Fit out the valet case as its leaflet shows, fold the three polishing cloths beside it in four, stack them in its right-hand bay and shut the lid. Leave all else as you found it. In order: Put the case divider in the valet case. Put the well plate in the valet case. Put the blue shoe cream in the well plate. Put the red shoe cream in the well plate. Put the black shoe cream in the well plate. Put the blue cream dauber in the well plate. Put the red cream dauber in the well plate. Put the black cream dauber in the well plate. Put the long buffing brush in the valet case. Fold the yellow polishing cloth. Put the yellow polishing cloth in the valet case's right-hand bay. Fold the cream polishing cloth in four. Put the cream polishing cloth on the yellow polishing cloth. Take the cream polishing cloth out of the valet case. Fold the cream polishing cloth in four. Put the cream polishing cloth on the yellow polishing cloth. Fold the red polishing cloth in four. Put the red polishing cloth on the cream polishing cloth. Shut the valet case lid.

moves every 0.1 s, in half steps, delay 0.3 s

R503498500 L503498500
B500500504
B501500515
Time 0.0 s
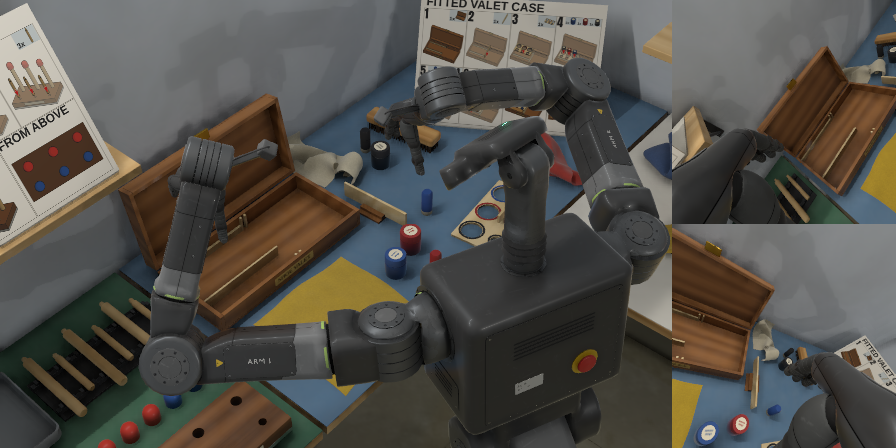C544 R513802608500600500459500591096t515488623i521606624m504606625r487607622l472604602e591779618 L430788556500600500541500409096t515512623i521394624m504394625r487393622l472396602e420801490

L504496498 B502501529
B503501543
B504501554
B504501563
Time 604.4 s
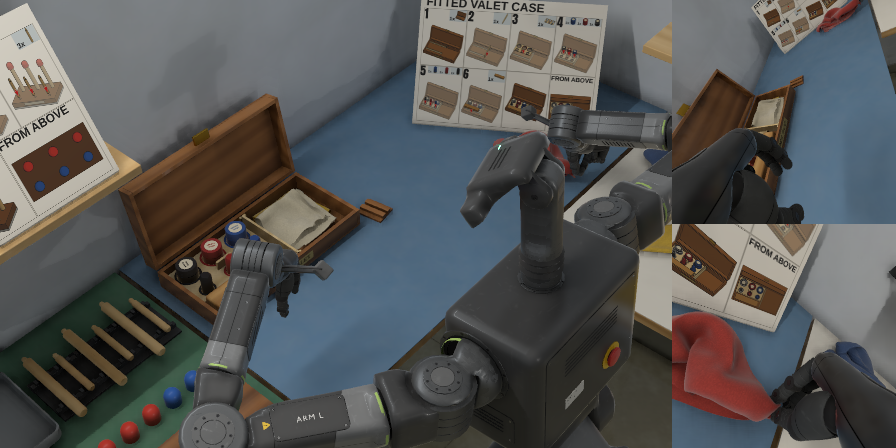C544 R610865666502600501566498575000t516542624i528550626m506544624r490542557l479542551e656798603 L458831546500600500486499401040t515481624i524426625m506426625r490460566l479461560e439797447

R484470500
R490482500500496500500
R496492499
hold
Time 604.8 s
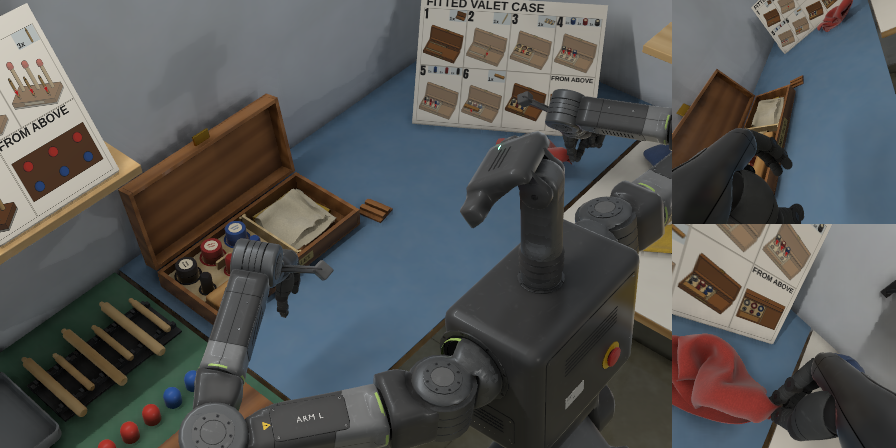C544 R607855666502600502561498579000t516542625i528549625m506544624r490543556l478542551e657798602 L458831546500600500486499401040t515481624i524426625m506426625r490460566l479461560e439797447

hold
R493488499501496498500
R486474499504490498500
R476458499506482499500
R471446498507476498500
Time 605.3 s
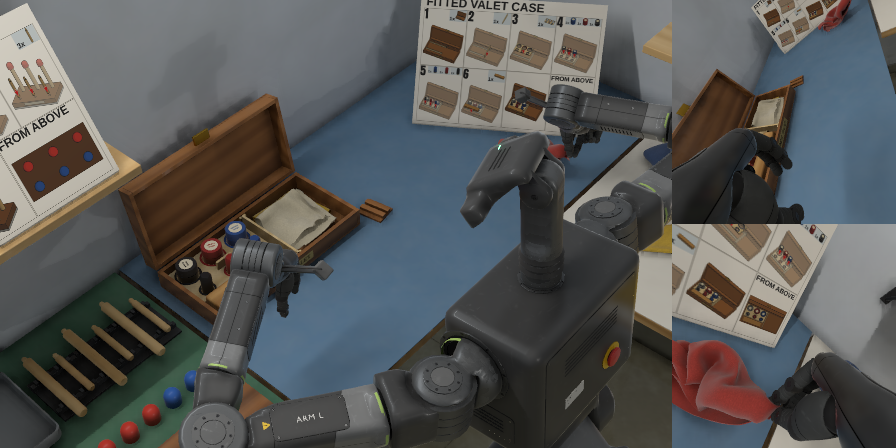C544 R606853666501600502560498580000t516542625i528549625m506544624r490543556l478542551e657798602 L458831546500600500486499401040t515481624i524426625m506426625r490460566l479461560e439797447

R464432500508470496500
R457422499511466496500
R452416500511464496500e493506509
R453416499511464496500e491510511
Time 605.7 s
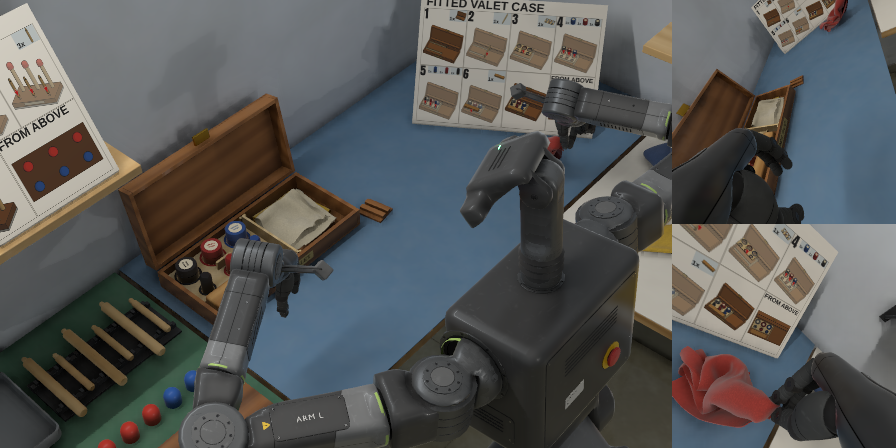C544 R602846666502600505550494586000t516542625i528549625m506544624r490543556l478542551e657798602 L458831546500600500486499401040t515481624i524426625m506426625r490460566l479461560e439797447

R452420496511462496500
R451428492510462497500
R444434487510462500500
R442442483510462503500
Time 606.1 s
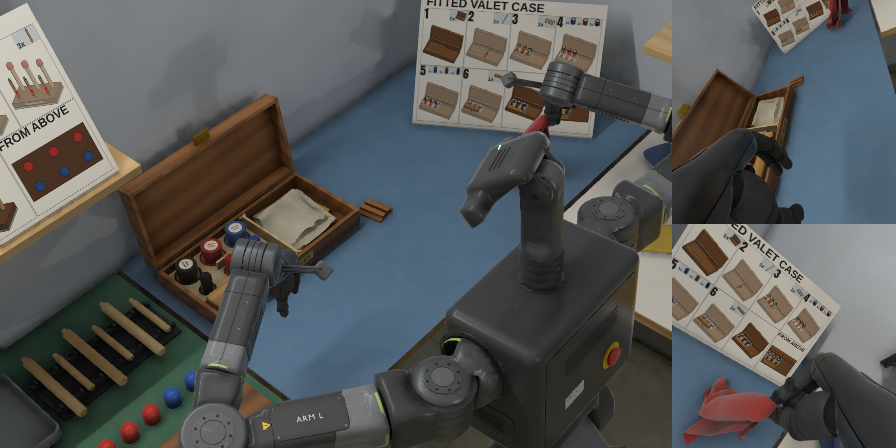C544 R592829667503599513527486595000t516542624i528549625m506544624r490543556l478542551e655799604 L458831546500600500486499401040t515481624i524426625m506426625r490460566l479461560e439797447

R440446479510462503500
R442448477510462503500
R440450476509462505500
R442450477508462503500
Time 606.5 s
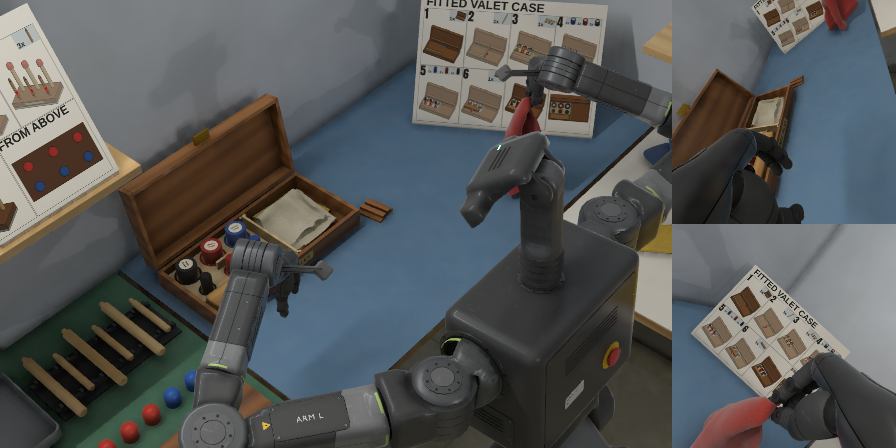C544 R581816665499598521500479598000t516542624i528549625m506544624r490543556l478542551e653799606 L458831546500600500486499401040t515481624i524426625m506426625r490460566l479461560e439797447

R442450477508462503500
R442450477509462505500
R442450477510464503500
R442450477509462502500
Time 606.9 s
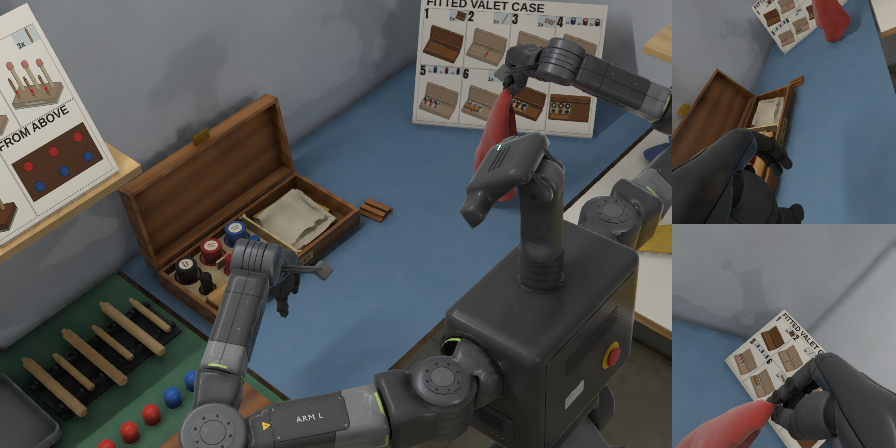C544 R569805660491596526474472592000t516542624i528549625m506544624r490543556l478542551e650798609 L458831546500600500486499401040t515481624i524426625m506426625r490460566l479461560e439797447

R442452477508462503500
R442456477508462503500
R443466473504462501500
R443476468503462500500
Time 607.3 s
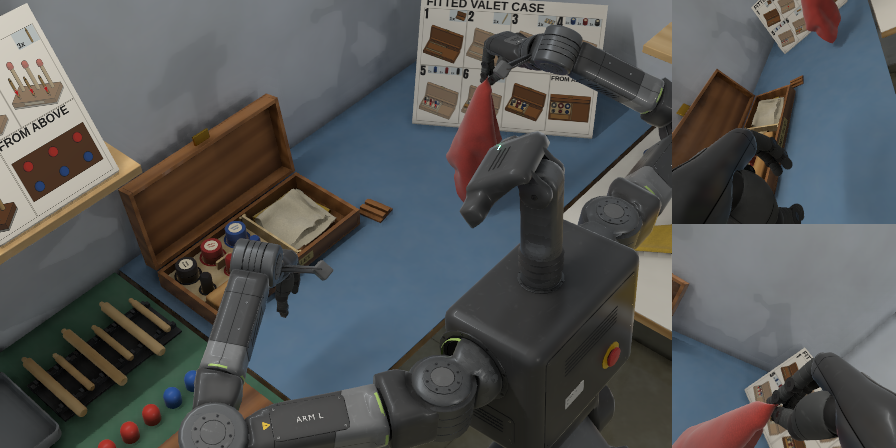C544 R556795656482594528450466580000t516542624i528549625m506544624r490543556l478542551e645797613 L458831546500600500486499401040t515481624i524426625m506426625r490460566l479461560e439797447

R448484466500462500500
R449488465498460499500e474490517
R449490465497460498500e470488519
R447490464498460496500e464492520
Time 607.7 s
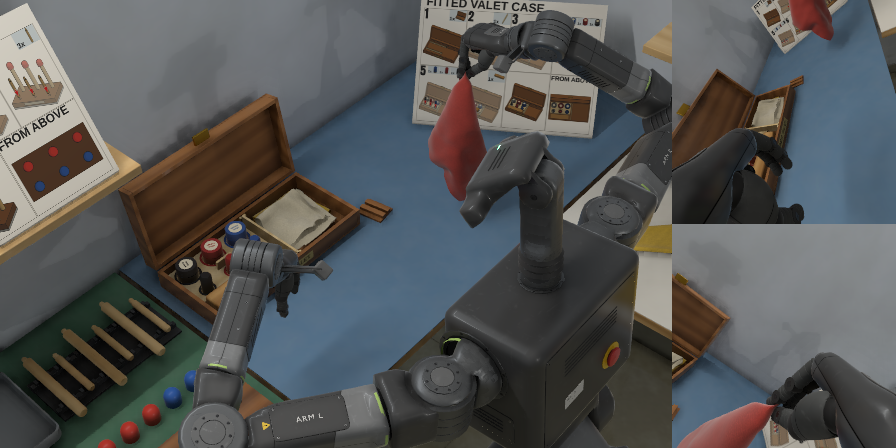C544 R544788650473593525431463562000t516542624i528549625m506544624r490543556l478542551e639796618 L458831546500600500486499401040t515481624i524426625m506426625r490460566l479461560e439797447

R446492465498462496500e457494522
R446490465497462498500e456492521
R453492469498468499500
R463492473498472499500
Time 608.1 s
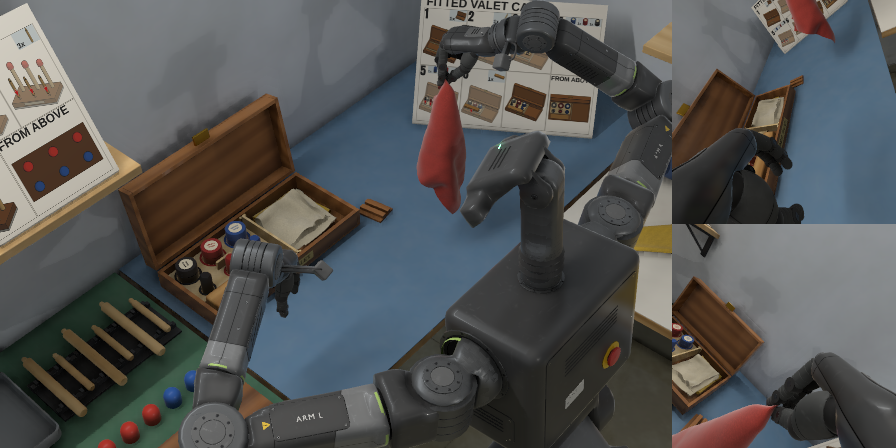C544 R533786643470594516415466541000t516542624i528549625m506544624r490543556l478542551e632794622 L458831546500600499486499401040t515481624i524426625m506426625r490460566l479461560e439797447

R475494480498480499500
R481496485500486500500
R492496491500492500500
R498496496
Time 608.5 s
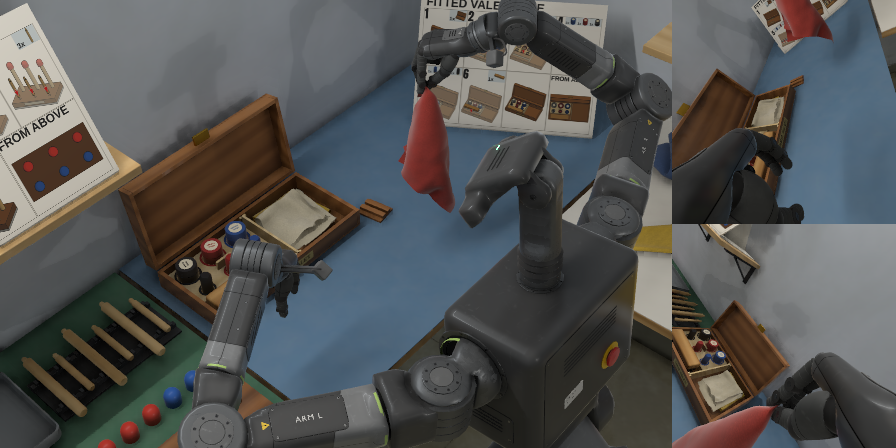C544 R523785636469595507407468519000t516542624i528549625m506544624r490543556l478542551e623793625 L458831546500600500486499401040t515481624i524426625m506426625r490460566l479461560e439797447

hold
hold
hold
hold
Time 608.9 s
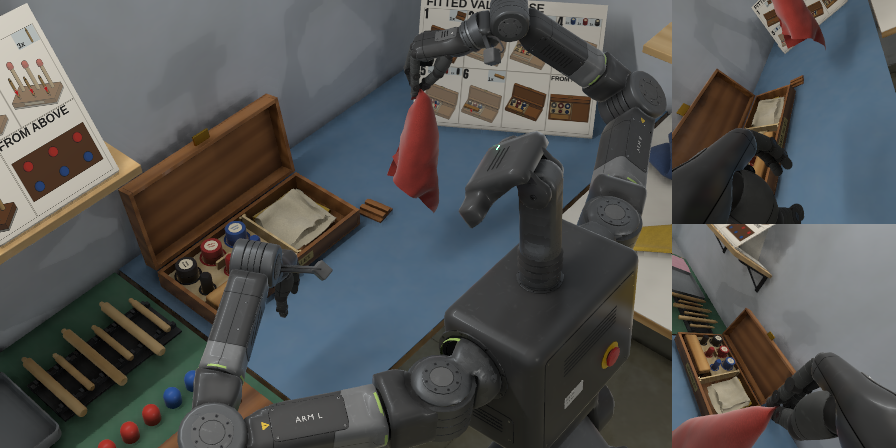C544 R520785634469595504406469513000t516542624i528549625m506544624r490543556l478542551e620793626 L458831546500600500486499401040t515481624i524426625m506426625r490460566l479461560e439797447

hold
hold
hold
R502498497
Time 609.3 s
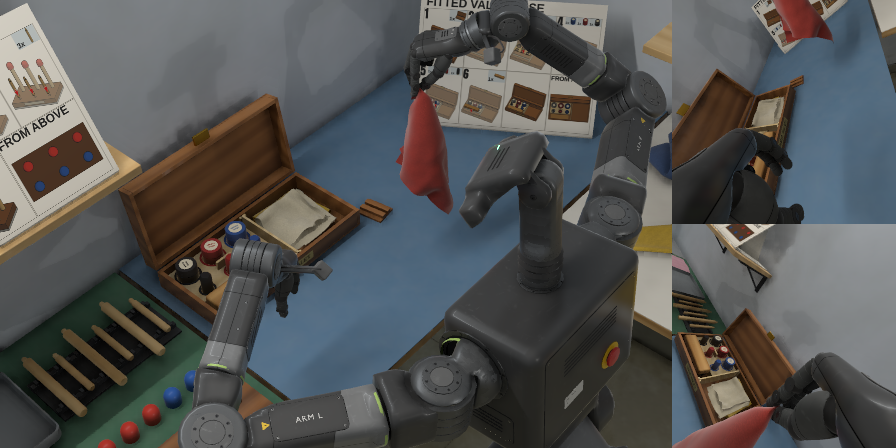C544 R520784634469595504406468513000t516542624i528549625m506544624r490543556l478542551e620793626 L458831546500600500486499401040t515481624i524426625m506426625r490460566l479461560e439797447

hold
R502498497
hold
hold
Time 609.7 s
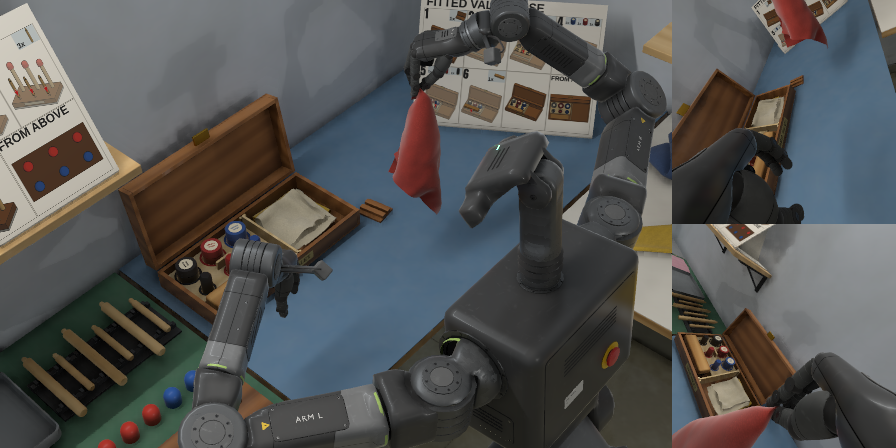C544 R520785634469595504406468513000t516542624i528549625m506544624r490543556l478542551e620793626 L458831546500600500486499401040t515481624i524426625m506426625r490460566l479461560e439797447

hold
hold
hold
hold
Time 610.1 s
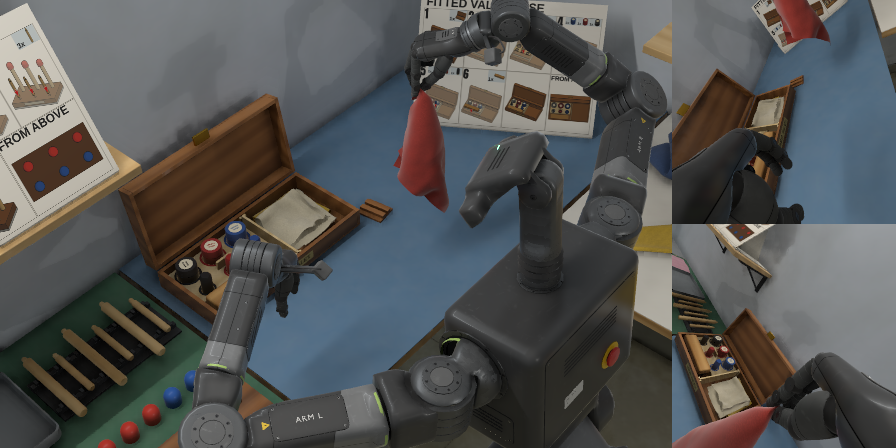C544 R520785634469595504406468513000t516542624i528549625m506544624r490543556l478542551e620793626 L458831546500600500486499401040t515481624i524426625m506426625r490460566l479461560e439797447

hold
hold
hold
hold
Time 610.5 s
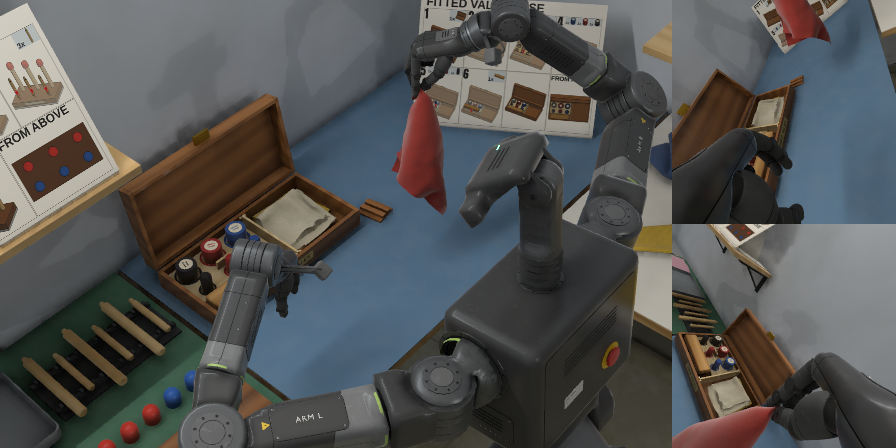C544 R520785634469595504406468513000t516542624i528549625m506544624r490543556l478542551e620793626 L458831546500600500486499401040t515481624i524426625m506426625r490460566l479461560e439797447

hold
hold
hold
hold
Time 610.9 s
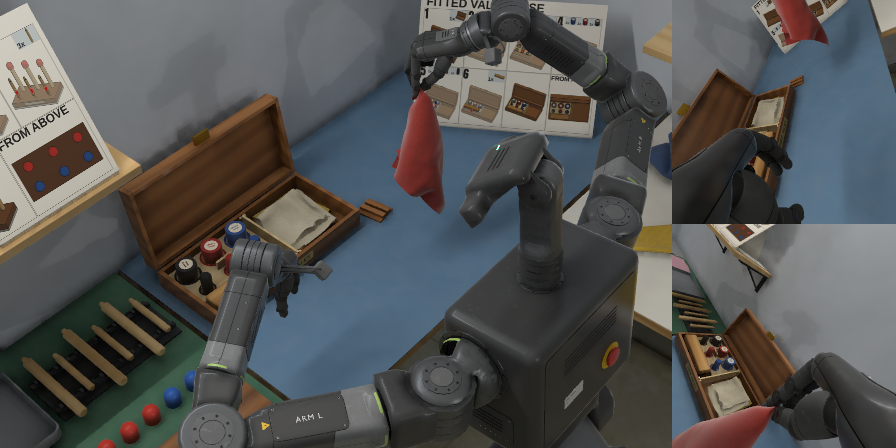C544 R520785634469595504406468513000t516542624i528549625m506544624r490543556l478542551e620793626 L458831546500600500486499401040t515481624i524426625m506426625r490460566l479461560e439797447

hold
hold
hold
hold
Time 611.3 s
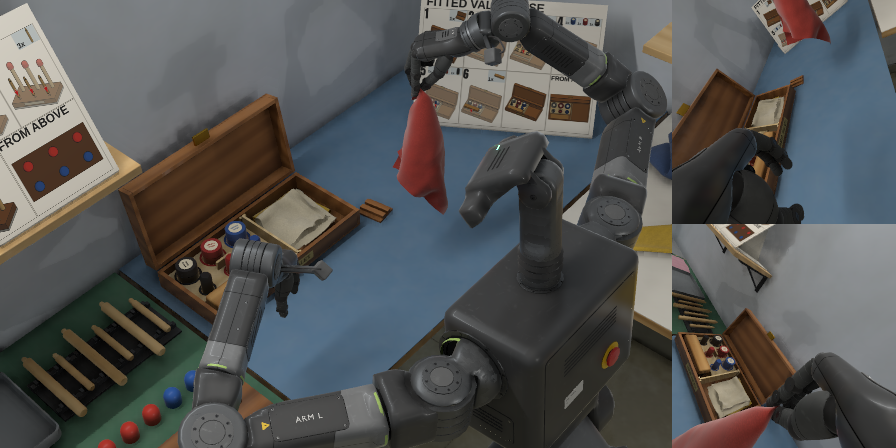C544 R520785634469595504406468513000t516542624i528549625m506544624r490543556l478542551e620793626 L458831546500600500486499401040t515481624i524426625m506426625r490460566l479461560e439797447

hold
hold
hold
hold
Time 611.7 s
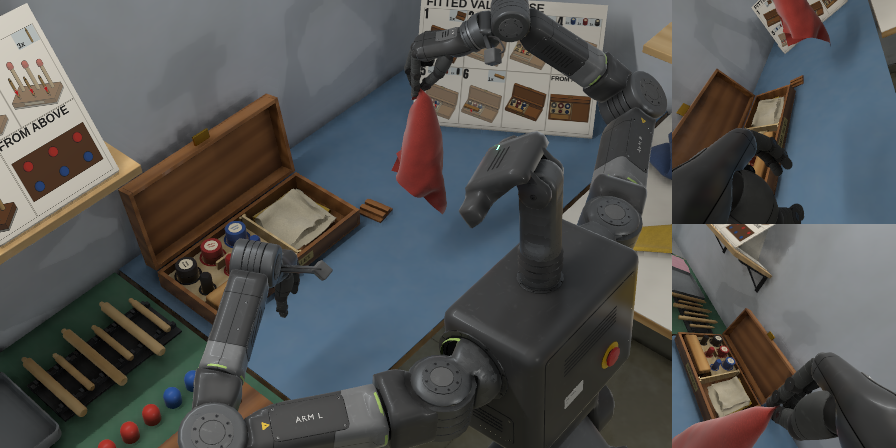C544 R520785634469595504406468513000t516542624i528549625m506544624r490543556l478542551e620793626 L458831546500600500486499401040t515481624i524426625m506426625r490460566l479461560e439797447

hold
hold
hold
hold
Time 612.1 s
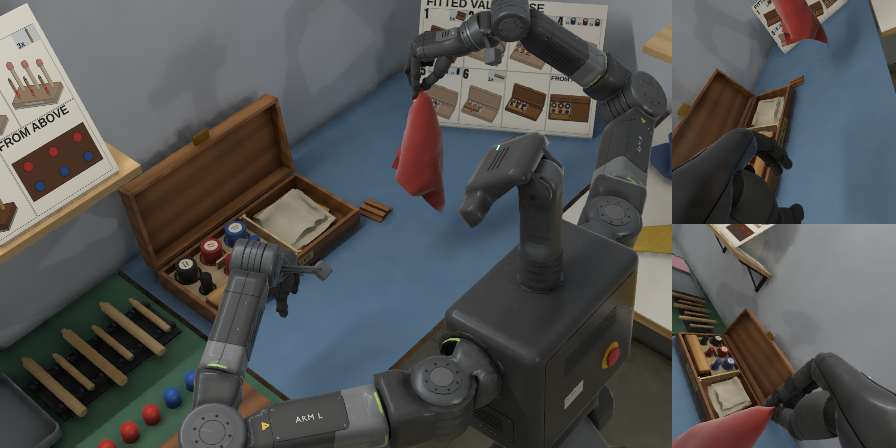C544 R520785634469595504406468513000t516542624i528549625m506544624r490543556l478542551e620793626 L458831546500600500486499401040t515481624i524426625m506426625r490460566l479461560e439797447

hold
hold
hold
hold
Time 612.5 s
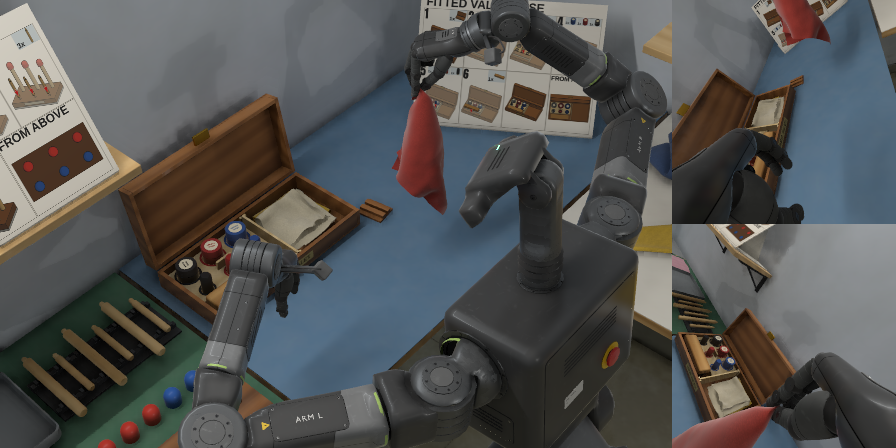C544 R520785634469595504406468513000t516542624i528549625m506544624r490543556l478542551e620793626 L458831546500600500486499401040t515481624i524426625m506426625r490460566l479461560e439797447

hold
hold
hold
hold
